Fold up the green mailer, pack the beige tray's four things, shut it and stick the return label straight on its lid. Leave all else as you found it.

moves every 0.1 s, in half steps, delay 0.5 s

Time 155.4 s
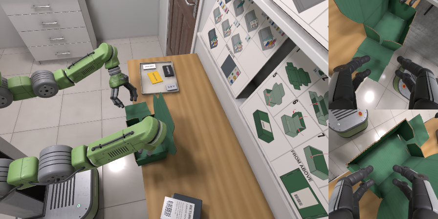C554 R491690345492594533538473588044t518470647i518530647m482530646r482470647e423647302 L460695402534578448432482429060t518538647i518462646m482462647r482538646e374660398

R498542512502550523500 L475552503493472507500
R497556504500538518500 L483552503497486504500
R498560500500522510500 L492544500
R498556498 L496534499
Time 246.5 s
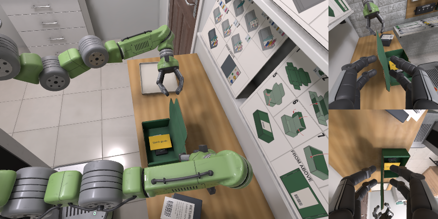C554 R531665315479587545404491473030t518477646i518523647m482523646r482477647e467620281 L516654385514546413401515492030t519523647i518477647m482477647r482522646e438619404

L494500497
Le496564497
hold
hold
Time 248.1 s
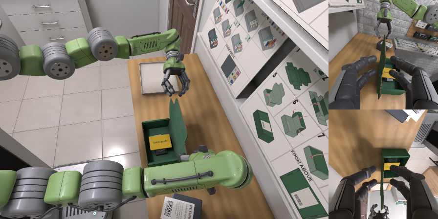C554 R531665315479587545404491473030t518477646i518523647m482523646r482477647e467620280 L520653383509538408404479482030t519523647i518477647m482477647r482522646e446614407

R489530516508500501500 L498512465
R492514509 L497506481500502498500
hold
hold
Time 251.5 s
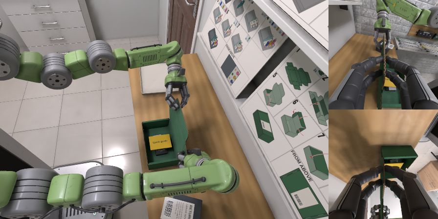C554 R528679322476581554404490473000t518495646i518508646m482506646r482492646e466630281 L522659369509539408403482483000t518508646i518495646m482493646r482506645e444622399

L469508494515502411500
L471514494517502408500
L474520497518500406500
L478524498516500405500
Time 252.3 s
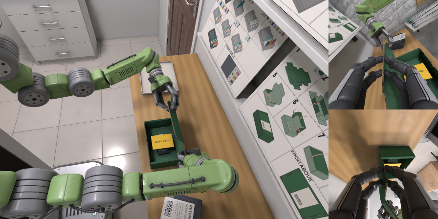C554 R528679322477581554404490473000t518495646i518508646m482507646r482494645e466631281 L514661367543530414427567487000t518506645i518494646m482494645r482507646e419649391

Ri500463474m500465475r500533477 L500526502513498433500
L500518502509500451500
L500512502506500467500
L500508502504500480500
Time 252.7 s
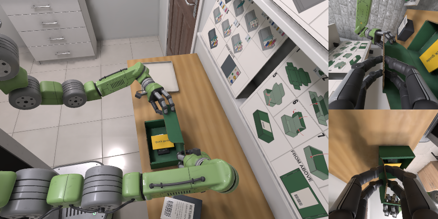C554 R528679322477581554404490473000t518495646i518508646m482507646r482494645e466631281 L511666367554505416487599498000t518506645i518494646m482494646r482507646e407663387

Rm500464474
L496496501497500516500
L494482499491500557500
L494472499485500589500
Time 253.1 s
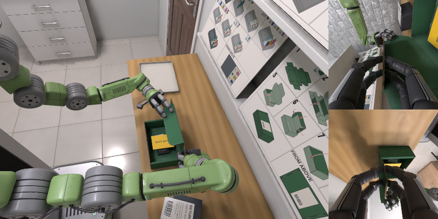C554 R528679322477581554404490473000t518495646i518508646m482507646r482494645e466631281 L512670367553487416531595506000t518507646i518494646m482494646r482506646e408668387

L498466502481500600500
L504468503482500596500
L510472502486500587500
L507480503490500563500i500537473m500533477
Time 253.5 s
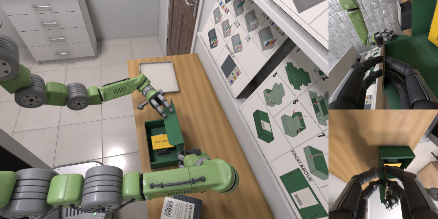C554 R528679322477581554404490473000t518495646i518508646m482506646r482494645e466631281 L512669367553489416527596504000t518507646i518494646m482494646r482506645e409669388

L502490502494500531500
L498496502
L496498501500500500500
hold
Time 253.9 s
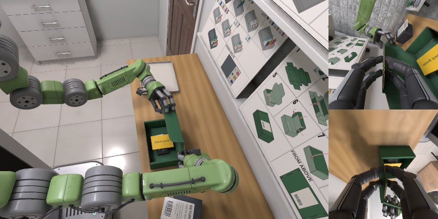C554 R528678322477581554404490473000t518495646i518508646m482506646r482494645e466631281 L512663367551517416457590492000t518507646i518495646m482494646r482506645e409662388

Lt500486492i500523487m500520489r500479488
Lt500499499i500503499m500502499r500498499
R496498497 Lt500501500i500499500m500499500r500501500
Lt500501500i500498500m500499500r500501500
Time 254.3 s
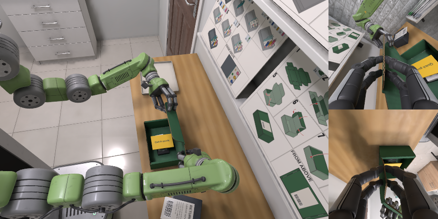C554 R528679322477581554404490473000t518495646i518508646m482506646r482494645e466631281 L513662367547524415439579489000t518507646i518495646m482494646r482506645e413657389

Lt500501500i500498500m500499500r500501500
Lt500502499i500498499m500499499r500502499
Lt500508500i500490500m500492500r500508500
Rt500525484m500464473r500533478 Lt500513500i500486500m500484499r500513500
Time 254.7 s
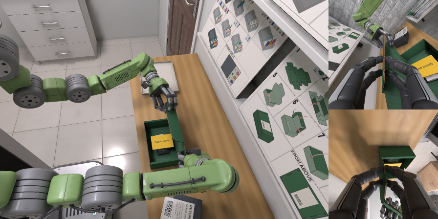C554 R528679322477581554404490473000t518495646i518508646m482506646r482494645e466631281 L513662367547524415439579489000t518509646i518493646m482492646r482508646e413657389

Lm500487501r500512501
Lm500492500
hold
Lr500502500
L492494509
L482488531499500504500
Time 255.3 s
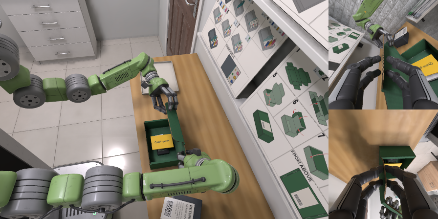C554 R528679322477581554404490473000t518495646i518508646m482506646r482494646e466631281 L513662368547524415439579489016t518517646i518485646m482485646r482515646e413657389

L473482548499500506500
L470480553499500506500
L474476554503500517500
L479464555511502537500
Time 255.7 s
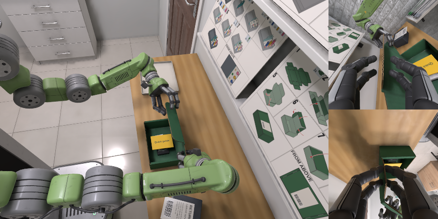C554 R528679322477581554404490473000t518495646i518508646m482506646r482494646e466631281 L513662367547524415440579489029t518523646i518477646m482477646r482522646e413657389

L487462557519504552500
L499472557523502559500
L517492550525498560500
L536516535528494556500
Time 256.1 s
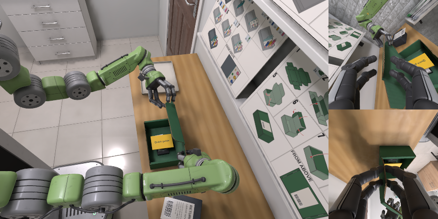C554 R528679322477581554404490473000t518495646i518508646m482506646r482494646e466631281 L509659375546525415437577488030t518523646i518477646m482477646r482523646e412655393

L546534517530492555500
L544546504533488553500
L534550494533486549500
L519552483535486543500
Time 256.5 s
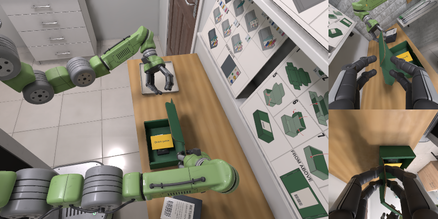C554 R528679322477581554404490473000t518495646i518508646m482506646r482494646e466631281 L506653389533548419414552496030t518523646i518477646m482477646r482523646e421640401

Ri500462473r500532479 L506546479529488532500
L500538478513494515500
L497530481500498502500
L495526483494498497500
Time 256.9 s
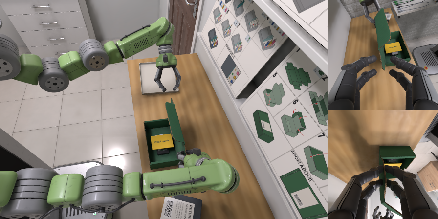C554 R528679322477581554404490473000t518495646i518508646m482506646r482494646e466631281 L513659395513570430402518499030t518523646i518477646m482477646r482523646e438622403

L495524483494498497500
L495524483494500499500
L495520485
L496510491498500500500
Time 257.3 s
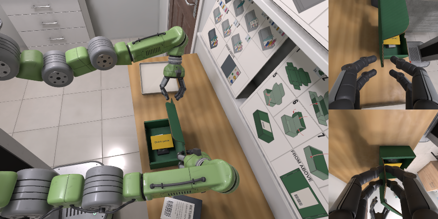C554 R528679322477581554404490473000t518495646i518508646m482506646r482494646e465631281 L517671392496584446401489491030t518523646i518477646m482477646r482523646e446618399

hold
hold
Lt500499500i500502500m500501500r500498500
Lt500496500i500505500m500504500r500496500
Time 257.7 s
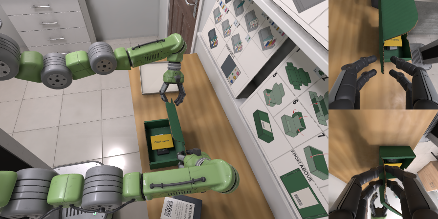C554 R528679322477581554404490473000t518495646i518508646m482506646r482494646e466631281 L516677388497582442401490491030t518523646i518477646m482477646r482523646e445623398

Lr500496500
Li500505500m500504500r500496500
Lt500497500i500505500m500504500r500496500
Lt500497500i500505500m500504500r500496500
Lt500497500i500505500m500504500r500496500
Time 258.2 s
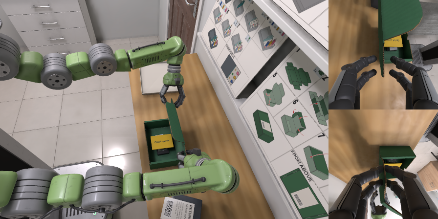C554 R528679322477581554404490473000t518495646i518508646m482506646r482494646e466631281 L516679387497581442401490491029t518523646i518477646m482477646r482523646e445624398

Lt500497500i500505500m500504500r500496500
Lt500497500i500505500m500504500r500496500
Lt500497500i500505500m500504500r500496500
Lt500497501i500502500m500504500r500495500
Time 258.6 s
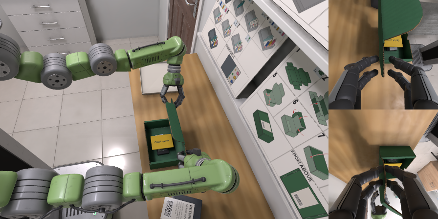C554 R528679322477581554404490473000t518495646i518508646m482506646r482494646e466631281 L516679387497581442401490491020t518519646i518483646m482481646r482518646e445624398

Lt500497501i500499500m500504500r500495500
Lt500496500m500504500r500495500
Lt500495500i500499500m500504500r500495500
Lt500495500m500504500
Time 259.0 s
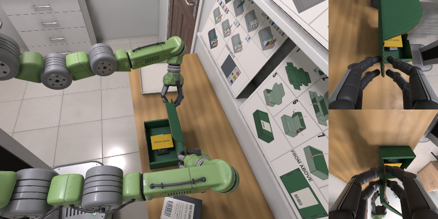C554 R528679322477581554404490473000t518495646i518508646m482506646r482494646e466631281 L516679387497581442401490491011t518515646i518488647m482485646r482514646e445624398

Lt500495500m500499500r500500499
R496498499500502498500 L496498499500498498500t500497498i500507497m500507497r500493497
R492498499501516492500 L493498497501486492500t500487492i500522489m500522488r500478488
R485496495501530484500 L489498496503472484500t500479486i500534479m500534478r500466478
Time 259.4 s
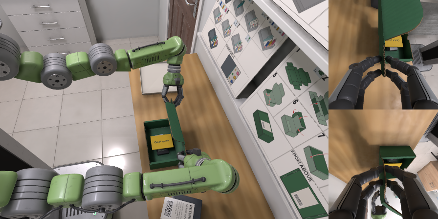C554 R528679322477581554404490473000t518495646i518508646m482506646r482494646e466631281 L516679387497581442401490491006t518511647i518489647m482490646r482509647e445624398

R474496495501544482500 L479496494505458483500t500476484i500535476m500537474r500463473
R466498496503560486500 L469496490503442486500t500477485i500534477r500464475
R461502501504574489500 L464500485500426488500r500465475
R458506506506584489500 L463504481498418487500r500466476
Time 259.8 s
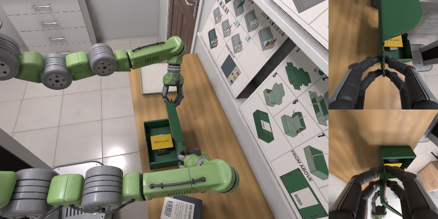C554 R528679322477581554404490474000t518495646i518508646m482506646r482494646e465631281 L516679387497581442401490490001t518506647i518489647m482491647r482507647e445624398

R457506510510590490500 L464504475494412487500m500537475
R458508517512594490500 L467508467491406484500
R461510521514594488500 L472508464489406484500
R467510524517590485500 L476510465487410481500
